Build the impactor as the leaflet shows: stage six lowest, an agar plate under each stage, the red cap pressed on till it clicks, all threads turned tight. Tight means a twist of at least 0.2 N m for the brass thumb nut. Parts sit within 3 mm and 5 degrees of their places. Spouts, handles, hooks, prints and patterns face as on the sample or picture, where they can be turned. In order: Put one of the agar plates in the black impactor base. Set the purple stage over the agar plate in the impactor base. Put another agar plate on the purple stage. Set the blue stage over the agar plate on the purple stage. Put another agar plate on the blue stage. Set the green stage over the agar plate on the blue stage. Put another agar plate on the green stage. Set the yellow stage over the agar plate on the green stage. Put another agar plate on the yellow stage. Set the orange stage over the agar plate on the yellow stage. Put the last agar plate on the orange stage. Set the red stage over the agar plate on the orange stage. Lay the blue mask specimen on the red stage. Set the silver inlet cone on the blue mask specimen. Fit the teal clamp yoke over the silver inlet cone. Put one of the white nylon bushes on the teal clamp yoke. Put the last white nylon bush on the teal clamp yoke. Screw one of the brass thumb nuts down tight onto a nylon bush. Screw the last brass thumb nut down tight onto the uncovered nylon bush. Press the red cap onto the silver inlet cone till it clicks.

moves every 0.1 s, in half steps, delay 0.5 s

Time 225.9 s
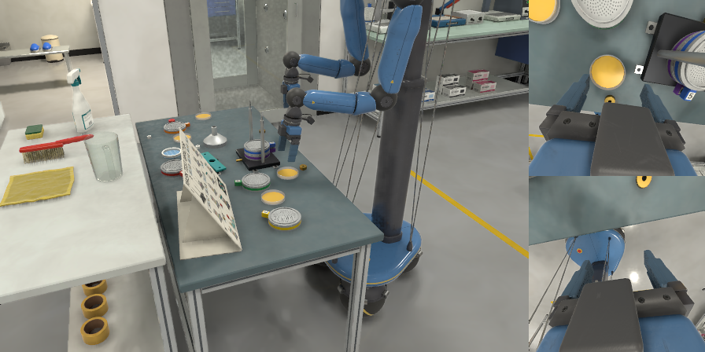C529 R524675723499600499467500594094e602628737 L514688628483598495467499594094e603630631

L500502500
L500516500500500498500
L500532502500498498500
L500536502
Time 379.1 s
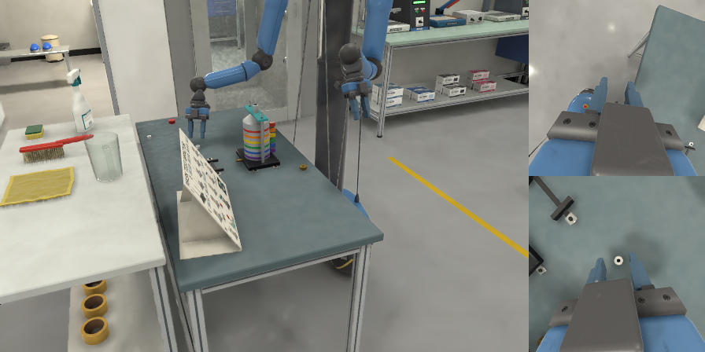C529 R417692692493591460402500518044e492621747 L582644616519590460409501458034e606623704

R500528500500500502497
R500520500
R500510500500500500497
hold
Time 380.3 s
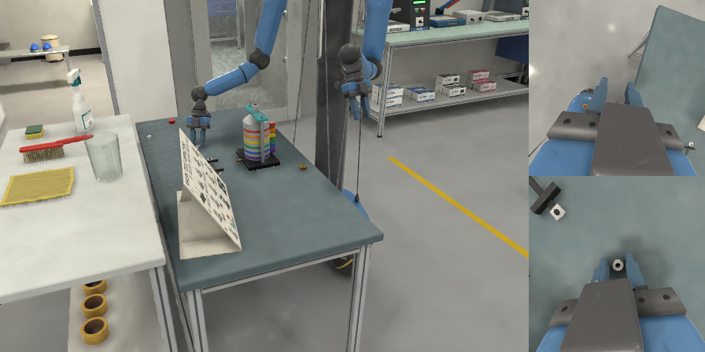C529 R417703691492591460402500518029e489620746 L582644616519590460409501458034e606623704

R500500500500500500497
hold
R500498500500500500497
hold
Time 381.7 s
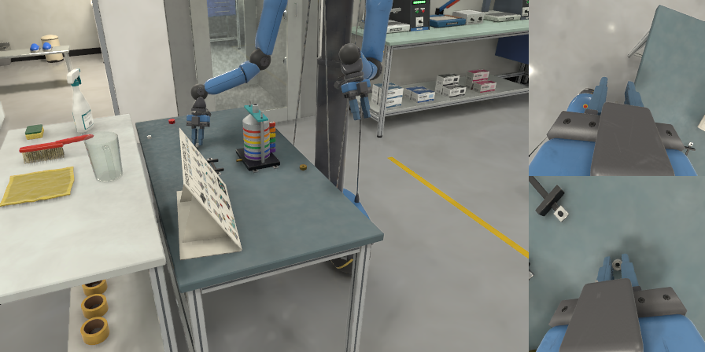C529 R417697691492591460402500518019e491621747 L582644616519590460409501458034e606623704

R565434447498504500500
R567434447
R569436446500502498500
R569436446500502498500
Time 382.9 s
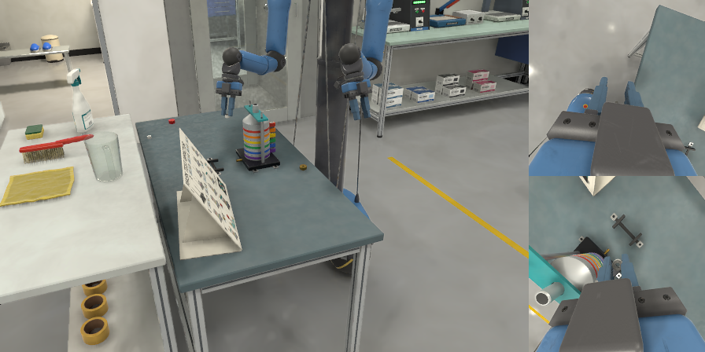C529 R459652659488591461404499527019e507623747 L582644616519590460409501458034e606623704

R576476462500502500500
R555498475500504500500
R531514486
R512514495
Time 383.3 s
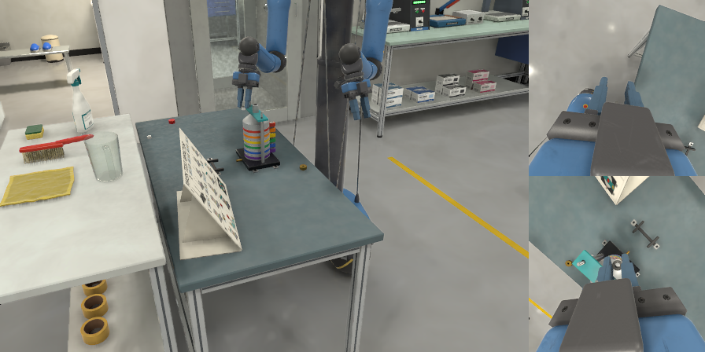C529 R475643650487591461404499529019e507622742 L582644616519590460409501458034e606623704

R502506500
hold
R500500500
R500500500
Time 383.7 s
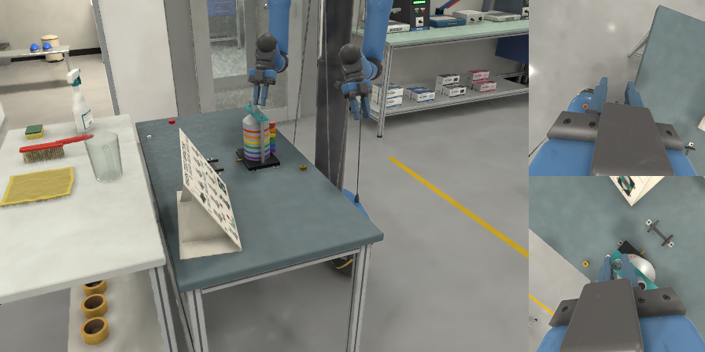C529 R489640643486591462405499532019e509621736 L582645616519590460409501458034e606623704

R500512502498502500500
R502526504
R502528502
R500526500
R500526500
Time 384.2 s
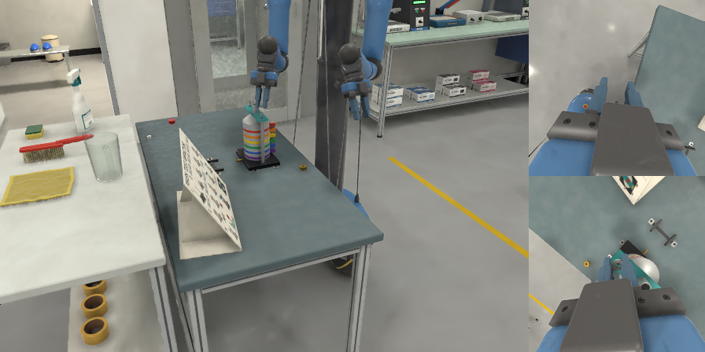C529 R490641643487591462405500532019e509621737 L582644616519590460409501458034e606623704

R500522500
R500512500
hold
hold
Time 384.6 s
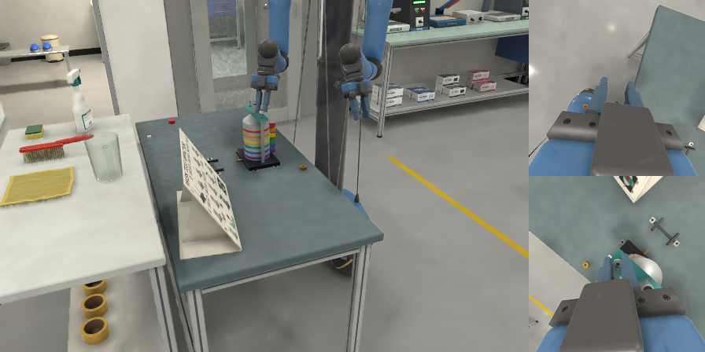C529 R490645643486591461406500533019e510622739 L582644616519590460409501458034e606623704

R500500502500500500515
hold
hold
R500500500
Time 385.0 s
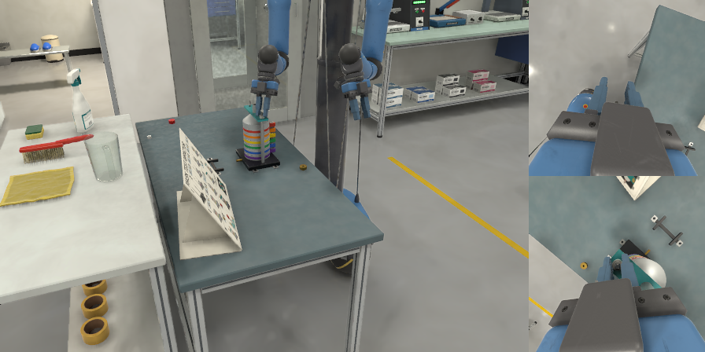C529 R490650643486591461406500533019e510622741 L582644616519590460409501458034e606623704

hold
hold
hold
hold
R500474500
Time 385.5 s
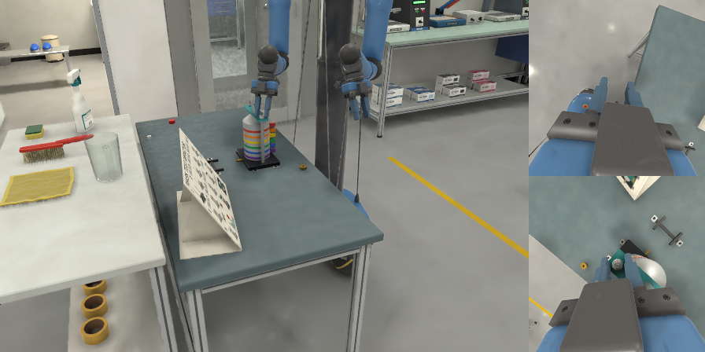C529 R490650643486591461406500533034e510622741 L582645616519590460409501458034e606623704

R496452502500502498500
R479450513502508498500
R459462526504514500510
R438480537504518500500
R422494546504518498500
R413504552502518498500
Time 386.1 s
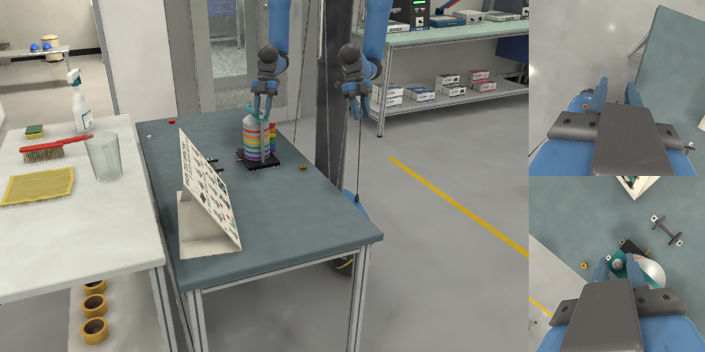C529 R490648643486591461406500533034e510622740 L582644616519590460409501458034e606623704

R411508553502518500500
R411510555504518500500
R411510555504518500500
R411514553504516500500
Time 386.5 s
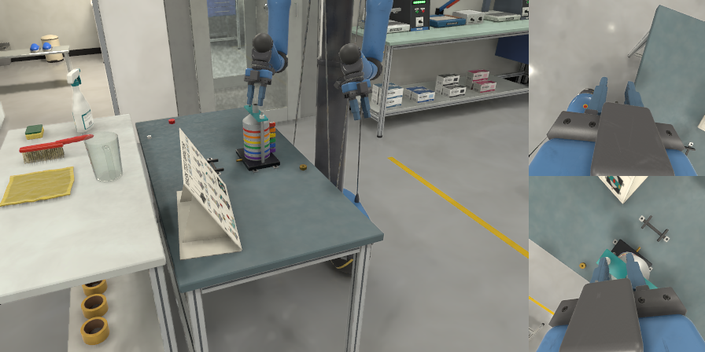C529 R482640648484592464409500542039e508622738 L582645616519590460409501458034e606623704

R411514553502516498500
R409514553502516498500
R409514555502516500500
R411514555504516500500
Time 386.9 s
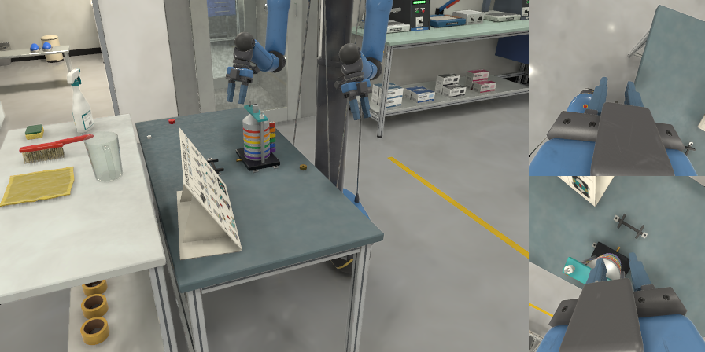C529 R462641660480593468416500553044e506622742 L582644616519590460409501458034e606623704

R413514554504516500500
R411514553502516500500
R411516553502516498500
R411514553502516498500
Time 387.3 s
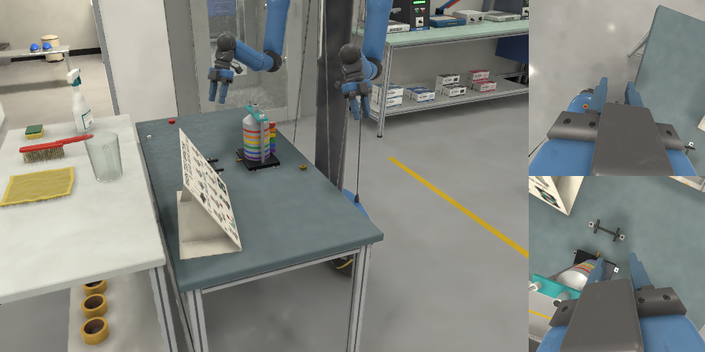C529 R442644671479594472423501563044e502622743 L582644616519590460409501458034e606623704

R411514555504516498500
R411516555504516500500
R413516554502516500500
R413514552502516498500
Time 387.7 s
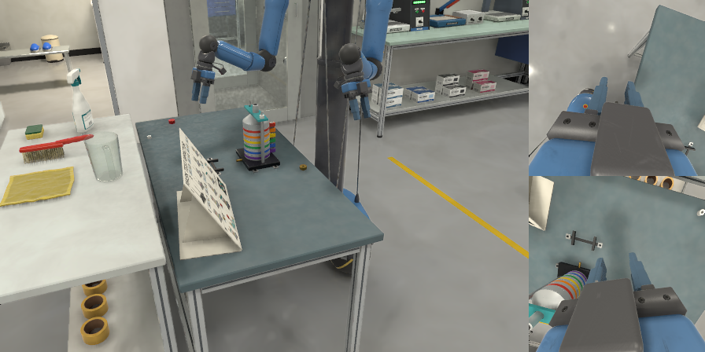C529 R420648685476594477432501573044e493620742 L582644616519590460409501458034e606623704

R413512552502516498500
R411512553502516500500
R411514555502516498500
R413512554502518498500
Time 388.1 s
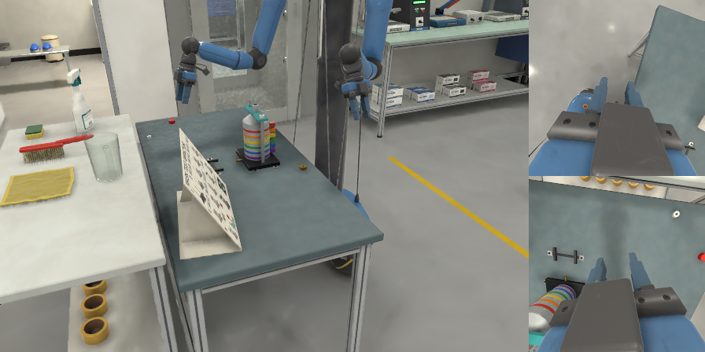C529 R402651695476595482440500580044e484618742 L582644616519590460409501458034e606623704

R413512552502518498500
R416510550502516498500
R424508546502514500500
R444506535502510500500
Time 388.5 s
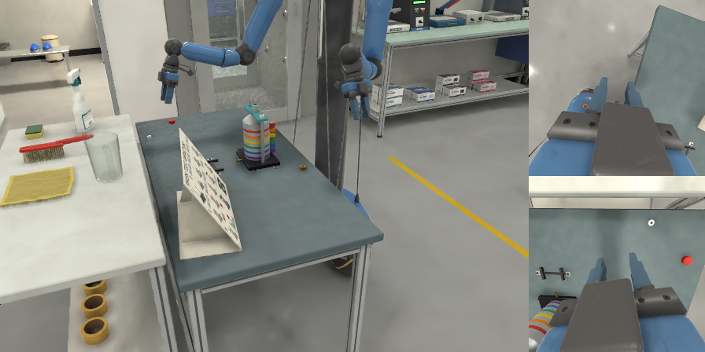C529 R383655707476596486450500587044e471612742 L582644616519590460409501458034e606623704

R463502522500508500500
R482500509
hold
R500498500
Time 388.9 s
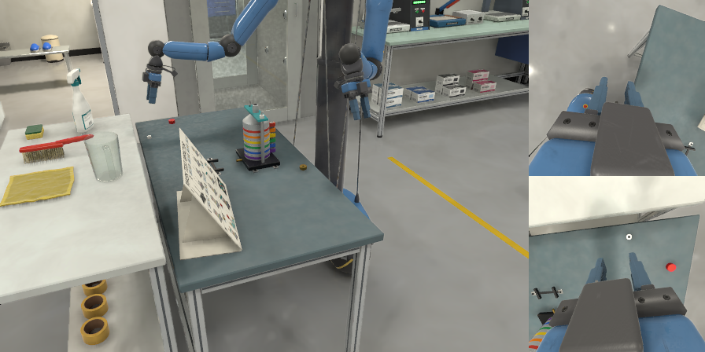C529 R363658719477597490462501592044e455602743 L582644616519590460409501458034e606623704

R500498500
R500500500 L500500500
R500508500e500506498 L500506500e500506500
R500520500e498518498 L500518500e500520500
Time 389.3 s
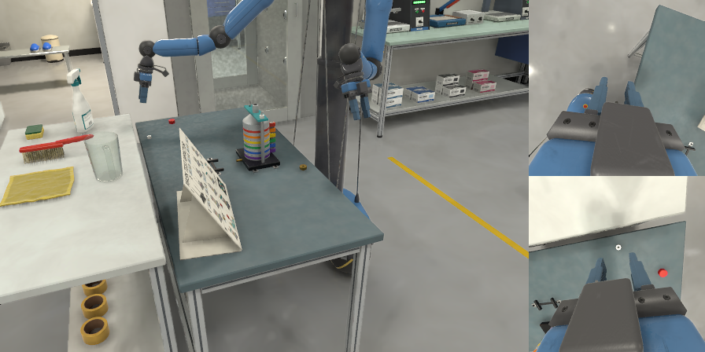C529 R354659724476597491468500595044e446594744 L582644616519590460409501458034e606623704

R500532498e500532498 L500532500e500534500
R500542498e500540498 L500544500e500540502
R500552500e498540500 L500552500e502542504
R500548500e498540500 L500548500e502542502
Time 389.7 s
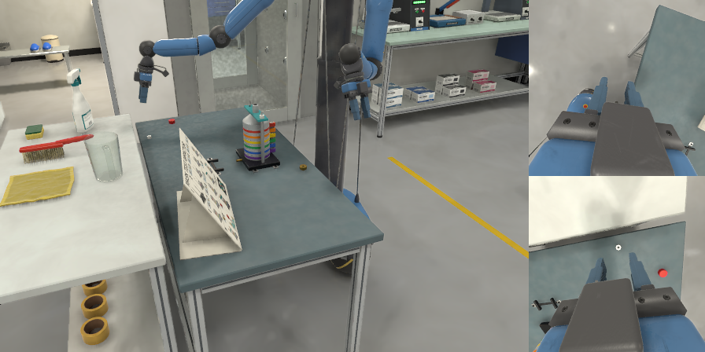C529 R354659724476597492467500595044e446594744 L582645616519590460409501458034e606623704

R500538500e500540500 L500540502e500542500
R500536500e500540500 L500536500e500540500
R502538502e500540500 L500538500e500540500
R502538500e500540500 L500540500e500540500
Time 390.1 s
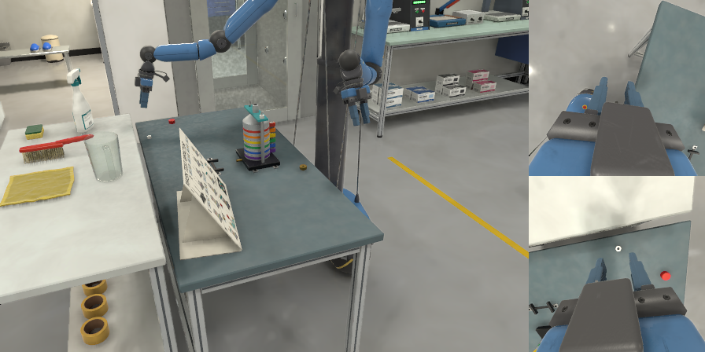C529 R354666724476597492467500595044e446600744 L582652616519590460409501458034e606629704

R500538500e500540500 L500538500e500540500
R500538500e498538500 L502538500e500540500
R500538500e498538500 L502538500e500540500
R500538500e500538500 L500538502e500540500
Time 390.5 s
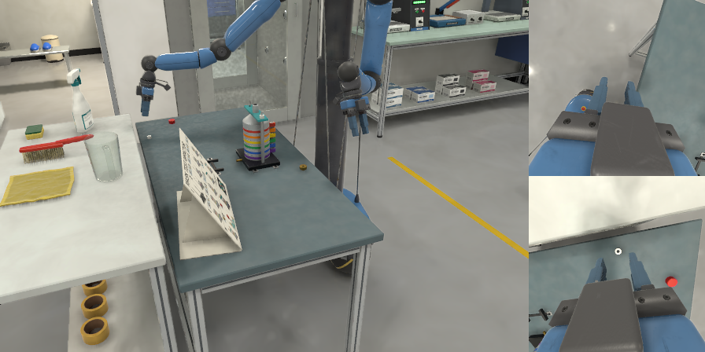C529 R354676724476597492467500595044e446609744 L582661616519590460409501458034e606638704

R500536500e500540500 L500536500e500540500
R500530500e500540500 L500530500e498540496
R500518500e502532500 L500518500e498530496
hold
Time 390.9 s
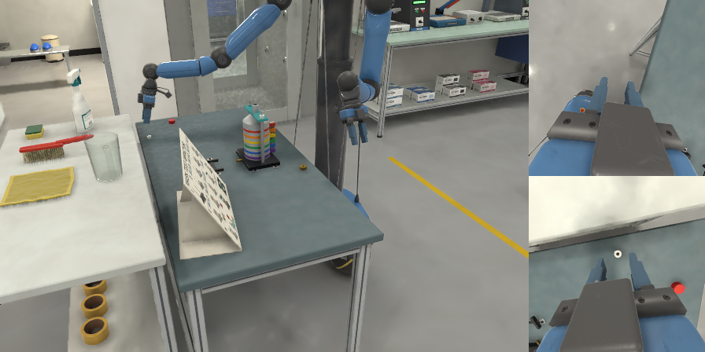C529 R354685724476597492467500595044e446618744 L582670616519590460409501458034e606647704

hold
hold
hold
hold
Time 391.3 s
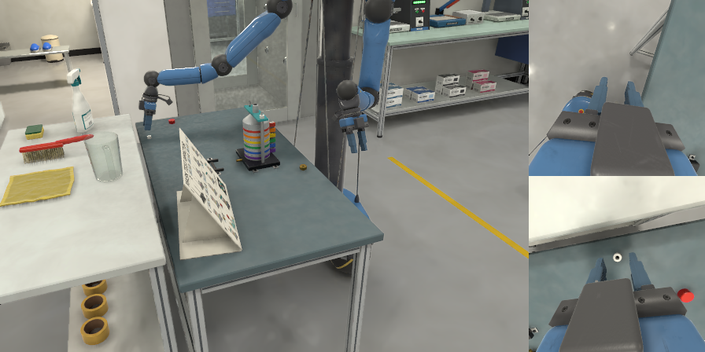C529 R354693724476597492467500595044e446626744 L582678616519590460409501458034e606656704

R500518498500500500497
R500534498502498498500
R500538498
R500534498500500500497
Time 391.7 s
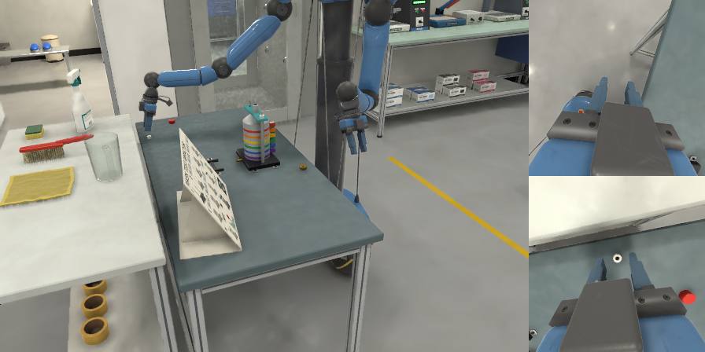C529 R354693724476597492467500595044e446628744 L582679616519590460409501458034e606657704

R502528500
R502522500500500500497
hold
R500502500500500500497
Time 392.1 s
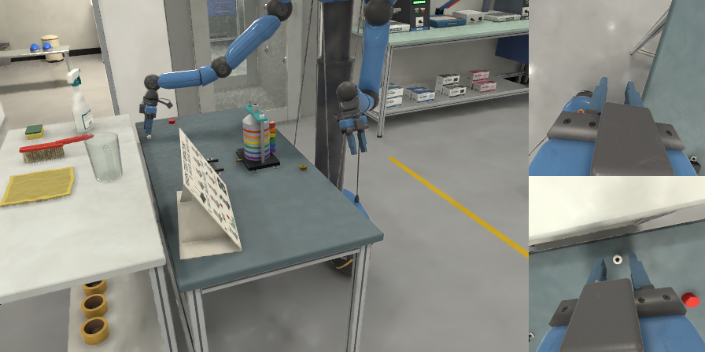C529 R354698724477597492467500594041e444626743 L582679616519590460409501458034e606657704

hold
R500500500500500500497
hold
R500500500500500500497
